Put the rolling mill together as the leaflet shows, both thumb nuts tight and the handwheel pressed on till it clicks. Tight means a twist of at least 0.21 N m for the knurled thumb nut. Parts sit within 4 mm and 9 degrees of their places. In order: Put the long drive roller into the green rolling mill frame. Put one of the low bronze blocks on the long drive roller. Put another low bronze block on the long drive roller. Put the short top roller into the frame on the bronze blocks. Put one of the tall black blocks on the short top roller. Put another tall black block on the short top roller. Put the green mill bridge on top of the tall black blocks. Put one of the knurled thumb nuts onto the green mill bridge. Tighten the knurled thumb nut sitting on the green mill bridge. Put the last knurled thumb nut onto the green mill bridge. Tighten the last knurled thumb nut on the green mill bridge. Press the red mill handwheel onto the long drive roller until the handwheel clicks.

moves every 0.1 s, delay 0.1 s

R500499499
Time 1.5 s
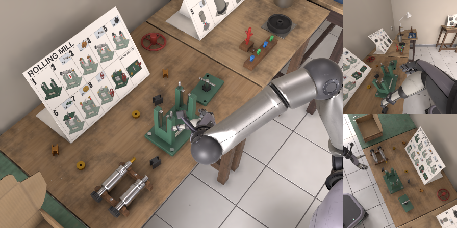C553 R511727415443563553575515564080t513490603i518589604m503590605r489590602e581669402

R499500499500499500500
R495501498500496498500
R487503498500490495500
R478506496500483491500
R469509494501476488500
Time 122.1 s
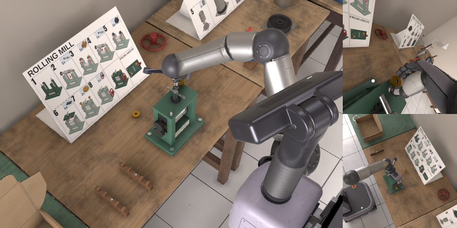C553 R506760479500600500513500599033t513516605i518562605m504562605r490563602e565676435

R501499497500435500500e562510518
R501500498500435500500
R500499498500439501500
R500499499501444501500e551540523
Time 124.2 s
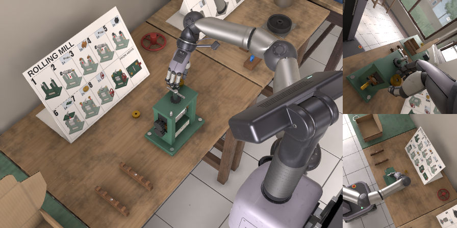C553 R507760479500600500447500415034t513516605i518562605m504562605r490563602e576709457

R500499498501504500500i500495500m500496500
R500499498501512500500t500505500i500495500m500496500r500495500
R500499498500521500500t500504500i500500499m500496500r500497500e522502500
R500500499500538500500t500506499i500496499m500499500r500496500
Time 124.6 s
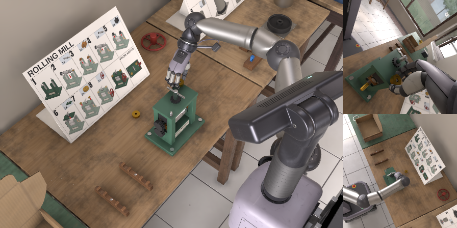C553 R507760478500600500440500420026t513520605i518559606m504559605r490558602e578709457

R500500499500552500500t502520494i499488497m500496499
R500499498500560500500t504529488i499482495m500493497
R499499497500561501500t505531486i499479493m500490496
R498499497500559501500t505531485i499478492
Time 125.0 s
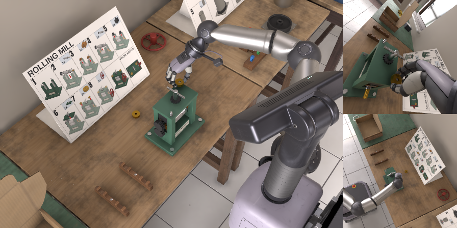C553 R507761478501600500402501480022t512524604i518559605m503559605r490554602e595707455

R496499497500557501500t505530486i499477492m501489496r500498500e506457480
R496499497500555501500t505528488i499479493m501490497e480432470
R498499499500553501500t505526490i500482495m501492498
R499498500500551500500t506523491i500486496m500494498
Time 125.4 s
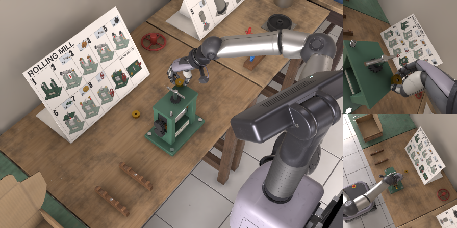C553 R507761478500600500408500539022t510523604i517557605m503558605r490553602e596694449

R499499500500552500500t506519494i500488497m500495498e424437445
R498499500501555500500t506515496i500490498m500496499
R498499500501558500500t504513497i500491498e427477455
R498499501501562499500t503512497i500491498
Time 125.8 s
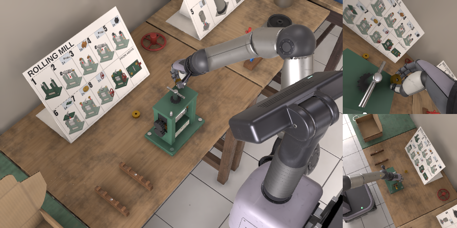C553 R507760478500600499450500587023t512523604i518559606m503558605r490553602e573671430

R498499501501565499500t503512497m500497499
R498499501501567499500e450514490
R498500500500567500500i499493498
R498500501500567500500
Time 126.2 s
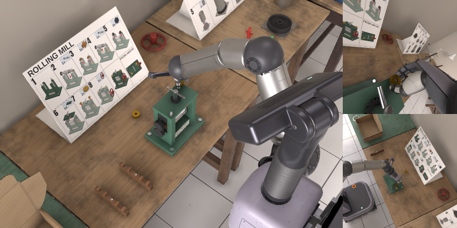C553 R506760478499600500527500596023t512521605i518557605m503557605r490553602e552671420

R498500500500566500500t503513497i499494499m500499500e462533511
R499500500499566499500t504514497
R499500500499567500500t505516496
R500500500499567500500t505514496i500494498
